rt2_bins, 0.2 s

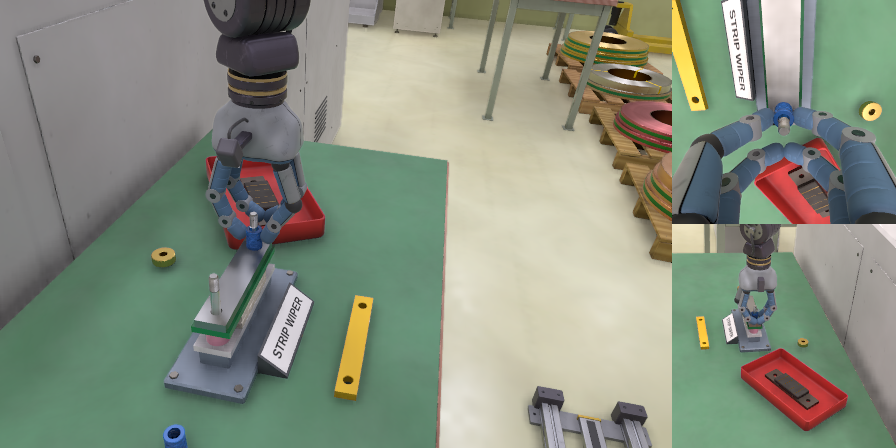R 745 -315 96, 1 0 -100, 100 -1 1, 15, tips 19 -15 146, 18 16 147, -18 6 143, -18 -7 143. Base. Camera 578 185 433, 12 -83 -54, -98 -19 6

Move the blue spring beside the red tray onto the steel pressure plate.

0 128 128 128 128 128 128 224 128 128 128 128 128 128 128 128 128 128 128 128 128 128 128
